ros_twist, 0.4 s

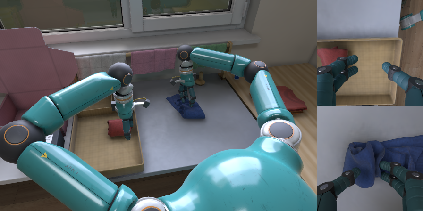R 542 -237 51, -27 3 -96, 95 -15 -27, 35, tips 0 -27 146, 12 25 146, -12 25 147. L 452 114 138, 0 0 -100, -90 43 0, 45, tips 0 31 146, 12 -30 147, -12 -30 147. Base. Camera -66 301 721, 64 -39 -65, -52 -85 0

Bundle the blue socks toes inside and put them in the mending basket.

right_twist: {linear: {x: 0.000, y: 0.001, z: 0.061}, angular: {x: 0.00, y: 0.00, z: 0.00}}
right_gripper: {position: 0.035}
right_thumb: {thumb_x: 0.000, thumb_y: 0.000, thumb_z: 0.000}
right_index: {index_x: 0.000, index_y: 0.000, index_z: 0.000}
right_middle: {middle_x: 0.000, middle_y: 0.000, middle_z: 0.000}
left_twist: {linear: {x: 0.000, y: 0.000, z: 0.000}, angular: {x: 0.00, y: 0.00, z: 0.00}}
left_gripper: {position: 0.045}
left_thumb: {thumb_x: 0.000, thumb_y: 0.000, thumb_z: 0.000}
left_index: {index_x: 0.000, index_y: 0.000, index_z: 0.000}
left_middle: {middle_x: 0.000, middle_y: 0.000, middle_z: 0.000}
cmd_vel: {linear: {x: 0.000, y: 0.000}, angular: {z: 0.000}}
